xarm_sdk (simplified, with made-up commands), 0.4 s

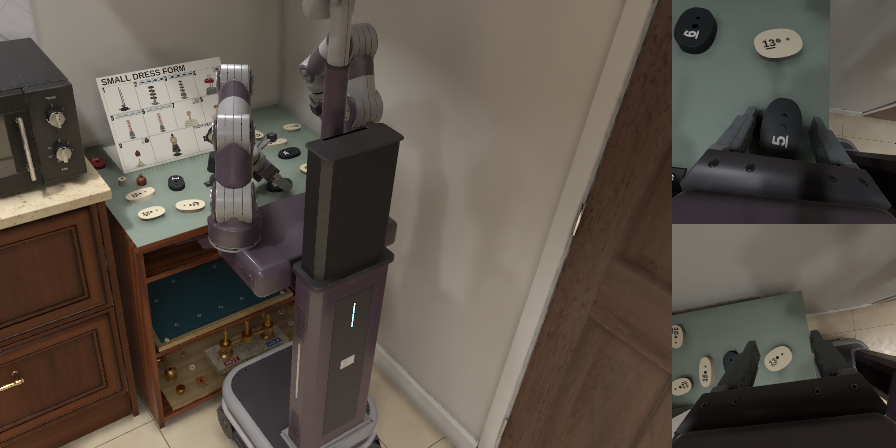R 344 -320 975, -1 -41 -91, -100 0 1, 72. L 356 -135 820, -1 -67 -74, -100 2 0, 74. Base. Camera -1082 803 1884, 63 -52 -58, -59 -80 7
right.set_servo_cartesian([343.9, -319.8, 975.3, 179.4, -24.0, -89.6])
right.set_gripper_position(650)
left.set_servo_cartesian([355.5, -134.9, 819.8, -179.8, -41.9, -91.2])
left.set_gripper_position(668)
base.move(0.0, 0.0, 0.0)

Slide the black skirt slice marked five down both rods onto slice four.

right.set_servo_cartesian([343.9, -319.8, 975.4, 179.4, -24.0, -89.6])
left.set_servo_cartesian([355.9, -134.8, 819.3, -179.6, -42.0, -91.2])
left.set_gripper_position(306)
base.move(-0.2, 0.0, 0.0)
